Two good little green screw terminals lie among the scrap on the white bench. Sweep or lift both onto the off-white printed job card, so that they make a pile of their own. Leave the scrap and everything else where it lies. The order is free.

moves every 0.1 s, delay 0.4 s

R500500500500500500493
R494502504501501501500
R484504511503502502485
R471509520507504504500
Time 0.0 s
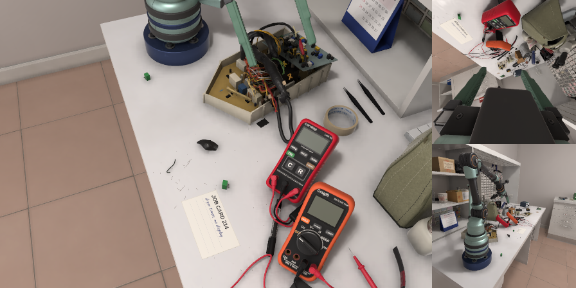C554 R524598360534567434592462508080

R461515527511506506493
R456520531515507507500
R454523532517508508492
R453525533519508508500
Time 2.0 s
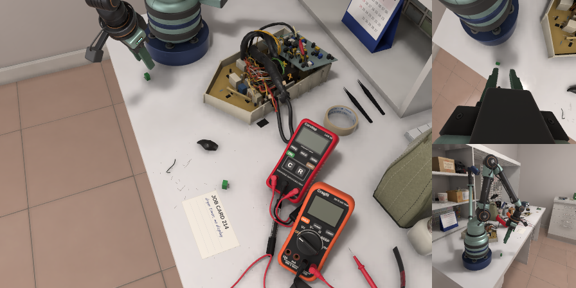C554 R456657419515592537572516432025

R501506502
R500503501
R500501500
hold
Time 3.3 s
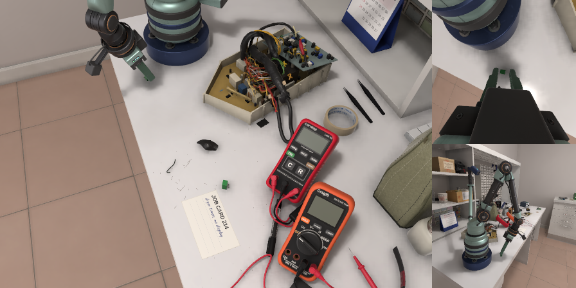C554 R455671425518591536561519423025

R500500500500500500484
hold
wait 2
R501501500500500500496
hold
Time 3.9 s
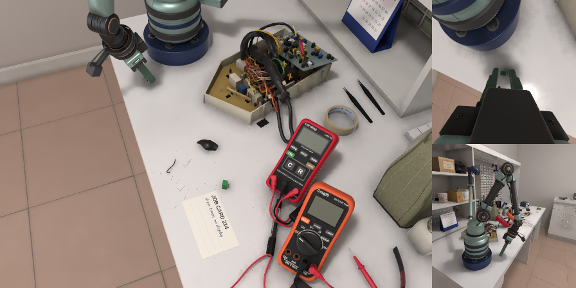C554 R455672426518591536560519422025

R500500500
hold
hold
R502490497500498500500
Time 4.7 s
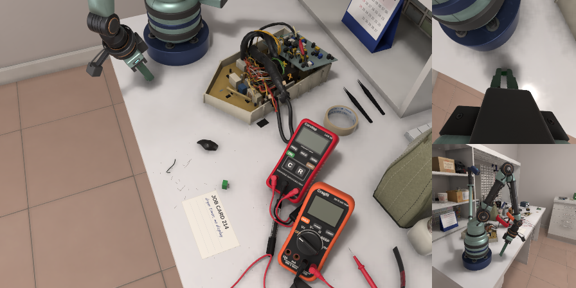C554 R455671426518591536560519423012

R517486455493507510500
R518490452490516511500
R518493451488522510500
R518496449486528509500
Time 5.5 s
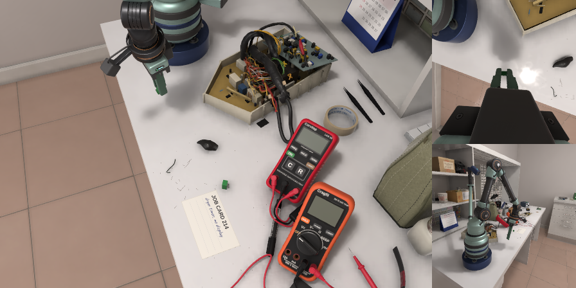C554 R470656393501598520542518411012

R520503453486534496500
R522504452486534494500
R523506451486533492500
R523508450488531491500
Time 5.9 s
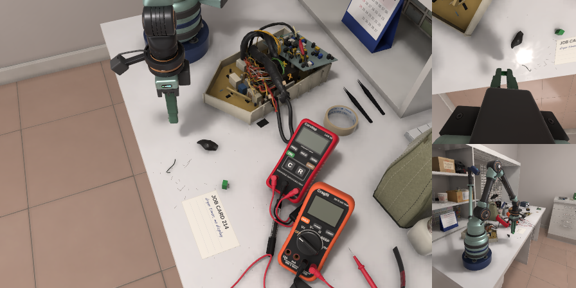C554 R478656372500600497494497400012

R523510451489527490500
R522514452491521491500
R520518456494513494500
R516520465497506497500
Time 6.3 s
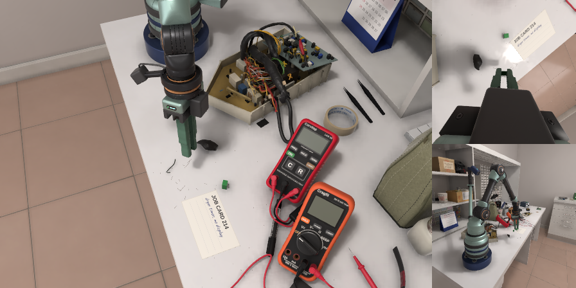C554 R488658351503597477446482418012

R511519475
R507515485
R503510492500499500500
R501506496
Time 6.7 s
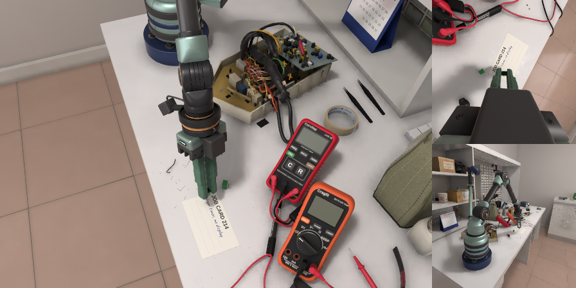C554 R496665331507594465424482437012

R500504498500500500500
R500502499
R500501500
hold
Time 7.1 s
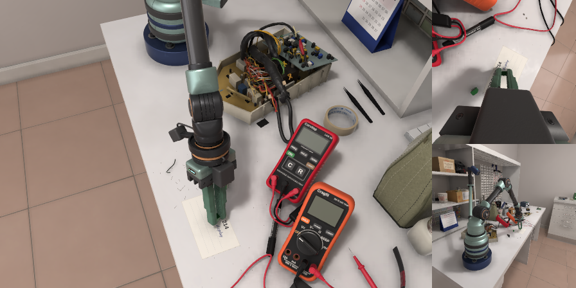C554 R499671325507593465424482437012

hold
R500500500500500500514
hold
hold
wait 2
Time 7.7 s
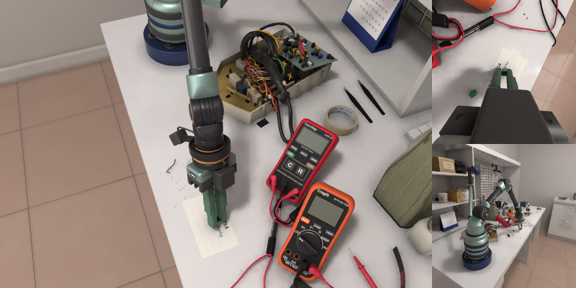C554 R499671325507593465424482437012

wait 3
R500491505
R500481512500498501500
R501475523501488504500
R503475532501477508500
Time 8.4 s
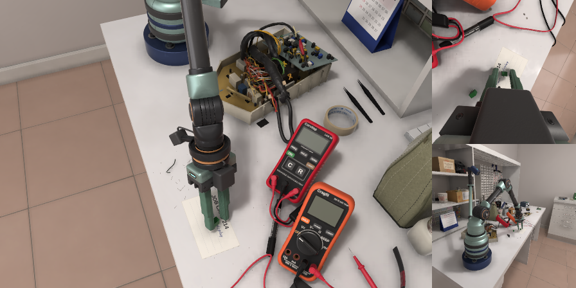C554 R499671325507593465424482437026

R506483537502469510500
R507494537502467510500
R508506530502472508500
R507513520502480506500
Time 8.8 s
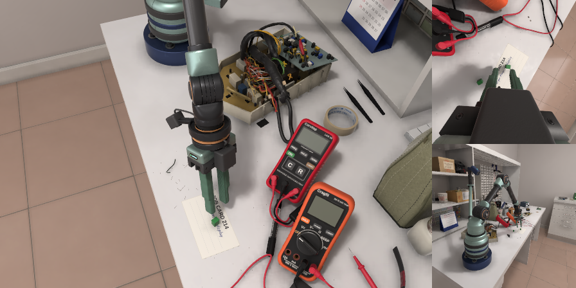C554 R500662334507594467437478425026

R505514511501488503500
R503511504500495501500
R502508500
R501505499
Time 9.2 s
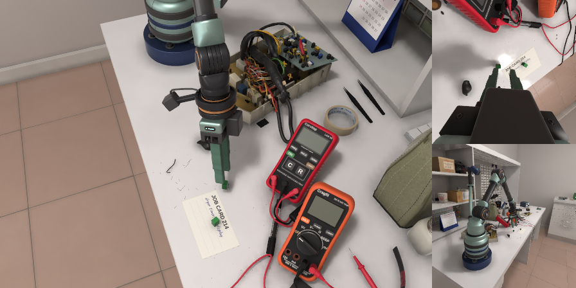C554 R503663347508596472476475406026

R500502499500500500500
hold
hold
R500506498500503499500
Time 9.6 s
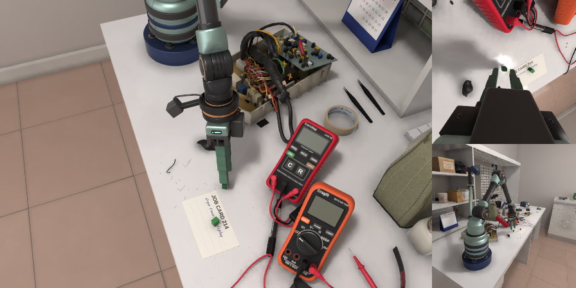C554 R504667348508596472480474405026

R501512495500505498500
R501512495500504499500
R501509496500502499500
R501506498
hold
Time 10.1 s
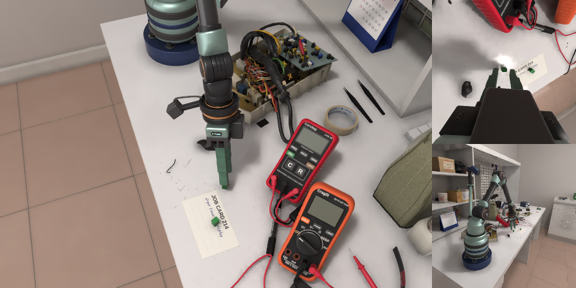C554 R504669347508596472477474406026

hold
R500499500500500500483
hold
hold
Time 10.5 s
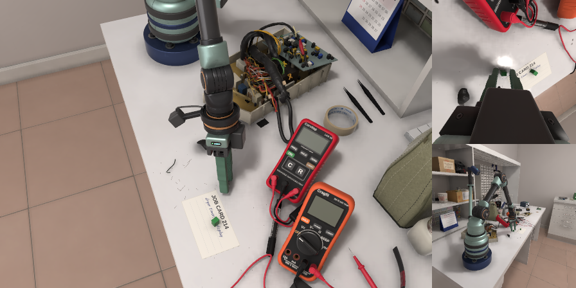C554 R504672345508596472475475407026

hold
hold
R499501500500500500496
hold
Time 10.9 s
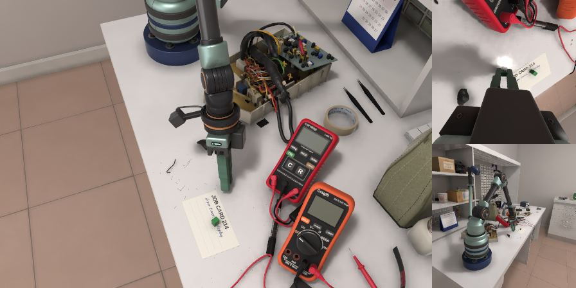C554 R504672345508596472475475407012

hold
R498489497500503499500
R494479493500507498500
R486479479500517496500
R479486467501527494500
R480501467501527494500
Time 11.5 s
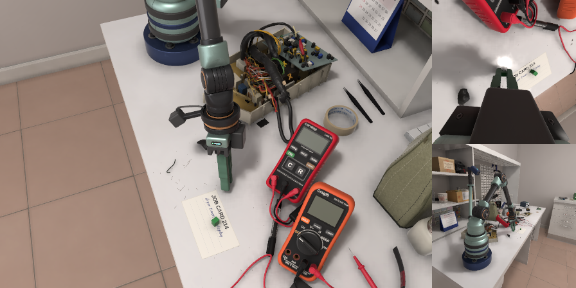C554 R504670345508596472473475407012

R485515474500520495500
R492518483499511497500
R496513491
R499508496
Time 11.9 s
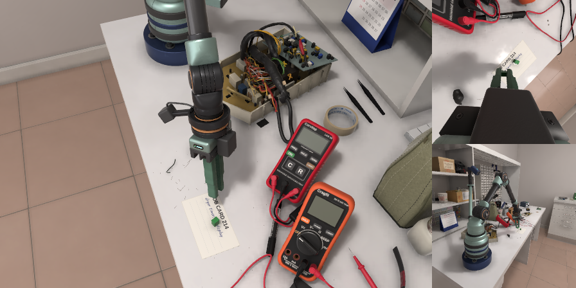C554 R497665334506595471443479421012

R500505498
hold
hold
hold
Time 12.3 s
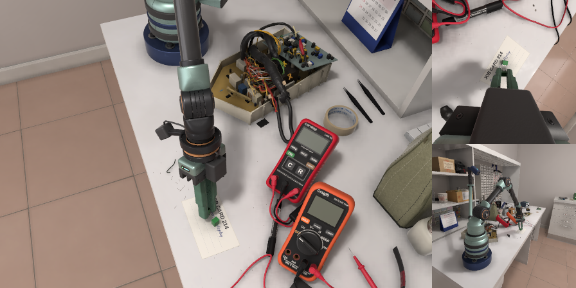C554 R494671329505595470435480427012

R500500500500500500514
hold
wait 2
R500495502
R500486505
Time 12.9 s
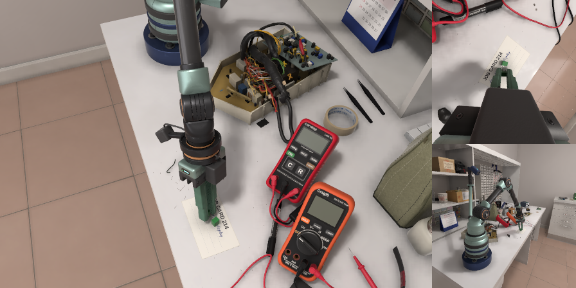C554 R494671329505595469435480427020

R499473507500500500540
R498462510500500500540
R498455511500500500524
R498454510
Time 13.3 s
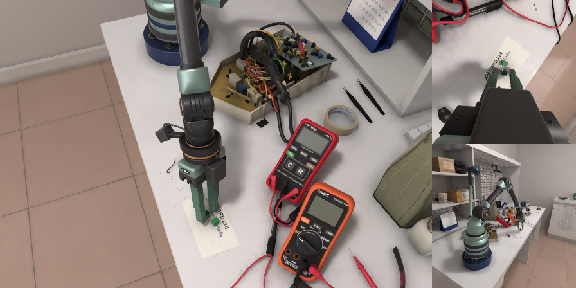C554 R494670329505595469435480427026

R499459508
R499470506
R500483503
R500493501
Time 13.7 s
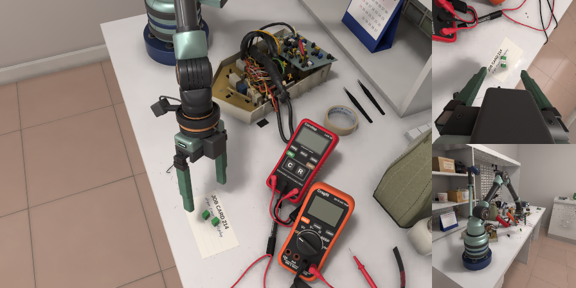C554 R494653333505595469435480427080

hold
R500500499
hold
hold
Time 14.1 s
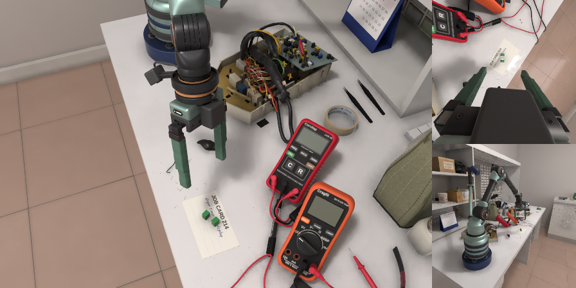C554 R493641336505595469435480427080

hold
hold
hold
hold
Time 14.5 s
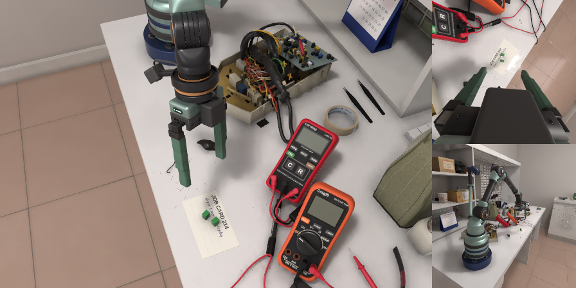C554 R493641335505595469435480427080

hold
hold
hold
hold
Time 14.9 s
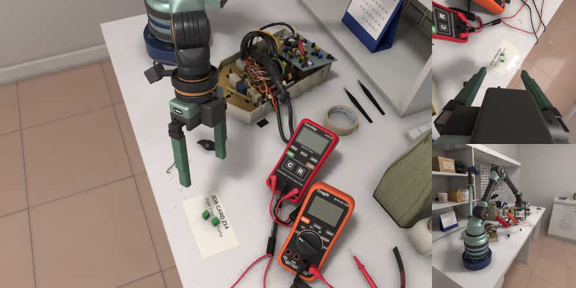C554 R493641335505595469435480427080

hold
hold
hold
hold
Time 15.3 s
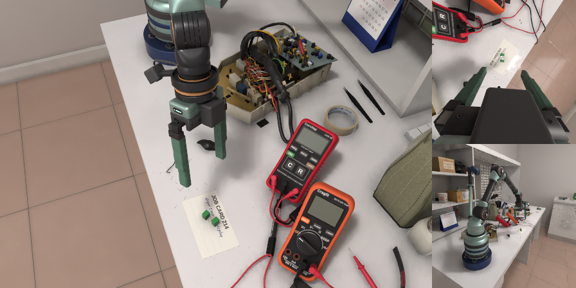C554 R493641335505595469435480427080

done
